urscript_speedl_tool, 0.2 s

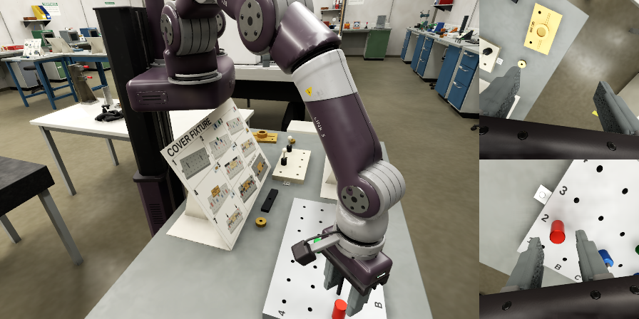R 162 430 274, 0 100 0, -43 0 90, 42. L 101 187 1169, -1 100 0, -1 0 100, 94. Base. Camera 521, -2 49 87, 100 4 0

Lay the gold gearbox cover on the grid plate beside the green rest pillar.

speedl(in_tool([-0.015, 0.087, -0.200, -0.01, 0.02, 0.22]), a=5) # right
rq_move(141) # right
speedl(in_tool([0.000, 0.000, 0.000, 0.00, 0.00, 0.00]), a=5) # left
rq_move(0) # left
set_base([0.000, 0.000, 0.00])
